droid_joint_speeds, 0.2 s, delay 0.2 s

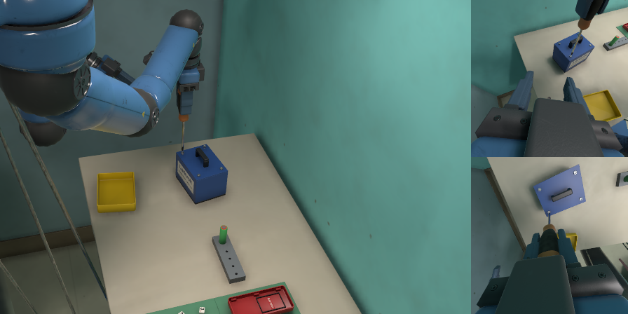R joints -55 43 61 0 -104 57, 418 268 250, 0 -1 -100, -3 -100 1, 30. L joints 76 -12 113 58 -107 -95, 314 403 209, 74 -38 -56, -51 -86 -10, 55. Torso joints 808. Base. Camera 67 -898 1076, 31 71 -63, 94 -34 9

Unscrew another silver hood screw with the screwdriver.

[0.01, 0.01, -0.07, 0.00, 0.05, 2.05, 1.00, 0.00, 0.00, 0.00, 0.00, 0.00, 0.00, 0.42, 0.000, 0.000, 0.000, 0.00]
